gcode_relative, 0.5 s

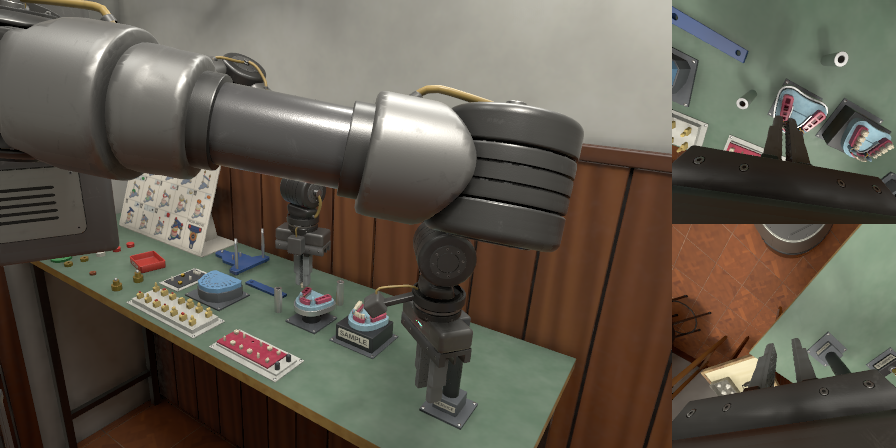R 503 -268 138, 0 1 -100, 15 99 1, 23. L 506 192 98, 0 0 -100, 67 -74 0, 6. Base. Camera 115 -726 587, 43 84 -34, 89 -45 2

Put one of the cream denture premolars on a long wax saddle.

T2 G91 G1 X0.0 Y-1.0 Z-10.1 A0.0 B0.0 C0.5 S0.0
